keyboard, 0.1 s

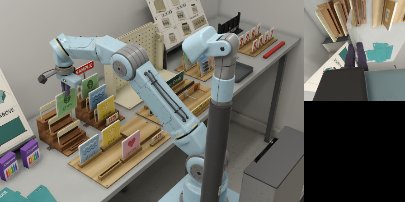R -331 890 1415, -7 100 5, 77 8 -63, 6. Base. Camera 2017, 0 55 83, 100 -1 0

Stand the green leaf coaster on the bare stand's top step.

> a12 f3 w11 x6
